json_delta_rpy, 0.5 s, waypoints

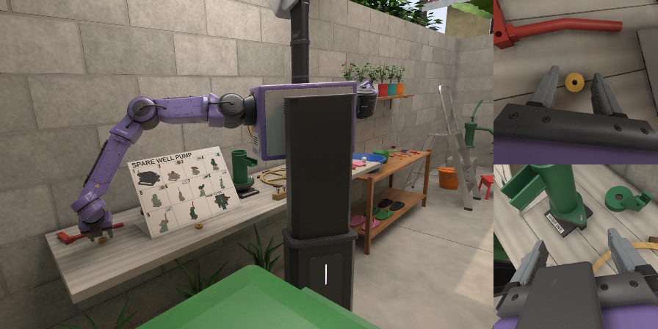R 483 -2 989, 0 77 -64, 100 0 0, 94. L 81 739 829, 63 13 -77, 20 -98 0, 50. Base. Camera -929 364 1282, 96 -16 -23, -17 -98 -5

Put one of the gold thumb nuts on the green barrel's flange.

{"right": {"position": {"x": 0.2, "y": -0.2, "z": -0.1}}, "left": {"position": {"x": 0.0, "y": 0.0, "z": -8.2}}}
